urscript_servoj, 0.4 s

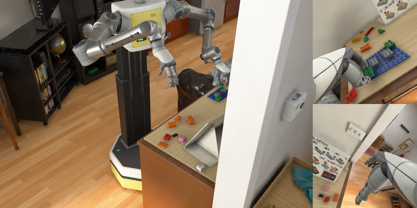R joints 71 59 -40 99 -117 90 -133, 659 -200 457, 0 0 -100, 100 0 0, 104, tips 9 -10 133, 25 112 135, 7 113 135, -11 113 131. L joints -25 71 -31 123 -6 -45 84, 363 456 57, 1 0 -100, -97 -23 -1, 25, tips 15 -30 134, 25 -72 135, 7 -72 135, -11 -46 60. Torso joints 901. Base. Camera 1718 -911 1187, -70 43 -57, 53 85 -2
servoj([1.2432, 1.0246, -0.7035, 1.7196, -2.0467, 1.5775, -2.3197]) # right
rq_move(0) # right
set_thumb([0.009, -0.010, 0.133]) # right
set_index([0.025, 0.112, 0.135]) # right
set_middle([0.007, 0.113, 0.135]) # right
set_ring([-0.011, 0.113, 0.131]) # right
servoj([-0.4302, 1.2474, -0.5461, 2.1526, -0.1026, -0.7815, 1.4717]) # left
rq_move(192) # left
set_thumb([0.015, -0.030, 0.134]) # left
set_index([0.025, -0.072, 0.135]) # left
set_middle([0.007, -0.072, 0.135]) # left
set_ring([-0.011, -0.046, 0.060]) # left
set_torso([0.901])
set_base([0.000, 0.000, 0.0000])

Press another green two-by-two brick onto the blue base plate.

servoj([-0.4132, 1.2166, -0.5608, 2.1206, -0.1135, -0.7735, 1.4599]) # left
rq_move(229) # left
set_thumb([0.017, -0.063, 0.121]) # left
set_index([0.023, -0.055, 0.129]) # left
set_middle([0.006, -0.055, 0.128]) # left
set_ring([-0.011, -0.045, 0.061]) # left
set_base([0.000, 0.000, 0.0002])
